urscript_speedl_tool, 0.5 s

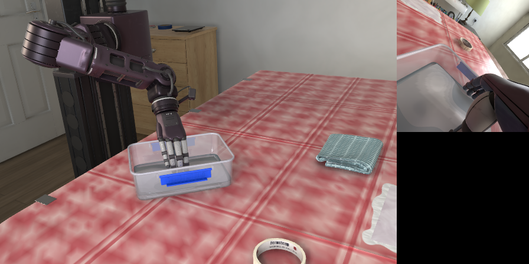R -69 411 811, 1 100 0, 26 0 -96, 81, tips 13 -7 104, 18 89 104, 3 86 105, -11 85 103, -24 86 87. Camera 462, -2 39 92, 100 6 0

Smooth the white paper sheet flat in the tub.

speedl(in_tool([0.000, 0.001, -0.173, 0.00, 0.00, 0.00]), a=5)
rq_move(0)
set_thumb([0.000, 0.000, 0.000])
set_index([0.000, 0.000, 0.000])
set_middle([0.000, 0.002, 0.000])
set_ring([0.000, 0.006, -0.001])
set_little([0.000, 0.002, -0.001])
